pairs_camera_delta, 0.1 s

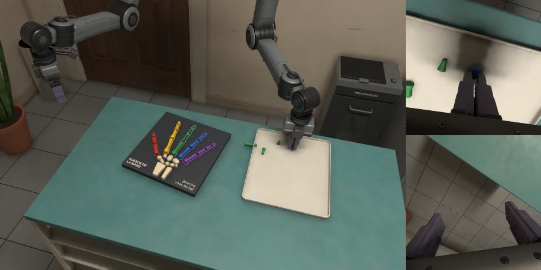R -495 -150 1131, 0 70 71, 46 63 -62, 94. L 321 35 1181, 0 71 71, 98 15 -14, 8. Base. Camera 892, 0 -70 -72

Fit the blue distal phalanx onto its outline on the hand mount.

R: position x=+0 y=+0 z=+0 | L: position x=+0 y=-12 z=-13 rotation rx=+0.0 ry=-0.2 rz=-0.2 grip=-8
